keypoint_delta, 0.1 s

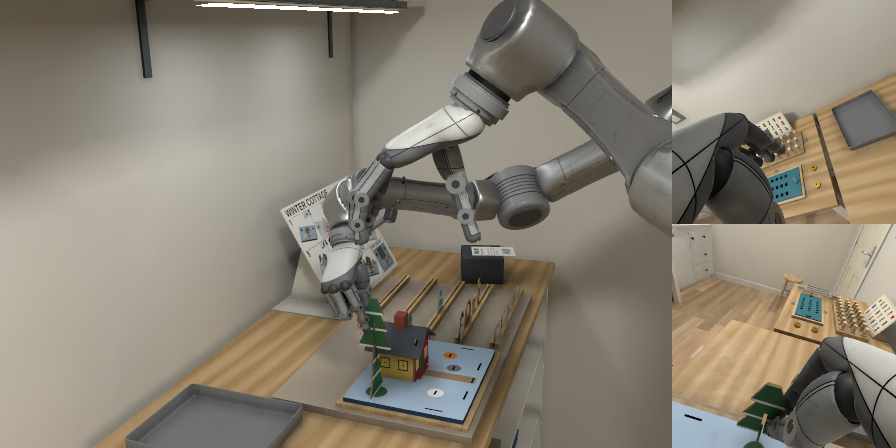R 34 499 1116, 32 93 -15, -49 3 -87, 0, tips 17 40 135, 18 55 135, 7 47 72, -11 45 64. L 85 217 739, 0 100 0, 99 0 -13, 104, tips 9 10 133, 25 -112 135, 6 -113 135, -11 -113 131. Base. Camera 1465, -1 27 96, 100 3 0

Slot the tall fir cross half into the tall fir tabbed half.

R501515500500499499499499499t501508497i501497499m500500501r500500500 B500500500
